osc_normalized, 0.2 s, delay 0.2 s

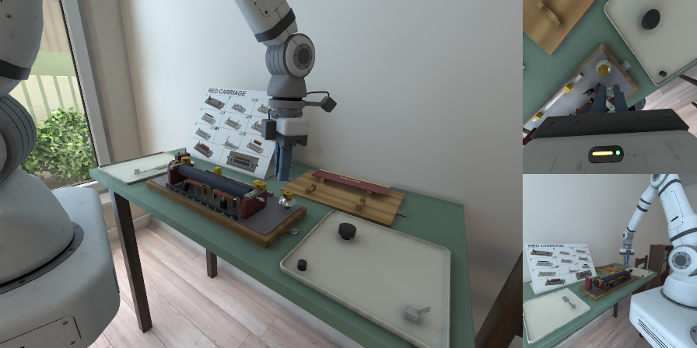R 497 -42 120, 0 0 -100, -31 -95 0, 13. Base. Camera 179 -402 307, 55 75 -37, 81 -58 4

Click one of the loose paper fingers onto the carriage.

[-0.201, 0.168, -0.067, 0.004, 0.002, 0.311, 0.99, 0.000, 0.000, 0.000]
